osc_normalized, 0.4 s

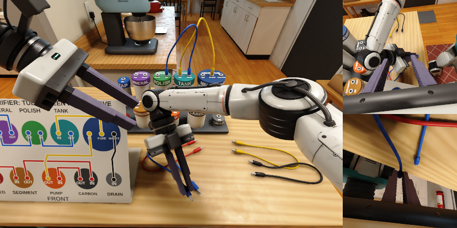R 337 -40 56, -65 -33 -68, 45 -89 0, 13. L 400 87 282, 5 -71 -70, -100 -7 0, 56. Base. Head 0 43. Camera 153 0 508, 73 0 -68, 0 -100 0

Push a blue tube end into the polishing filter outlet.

[-0.183, -0.129, 0.550, 0.003, 0.010, -0.011, 1.00, 0.000, 0.000, 0.000, -0.014, 0.000, -0.001, 0.12, 0.000, 0.000, 0.000, 0.000, 0.000]
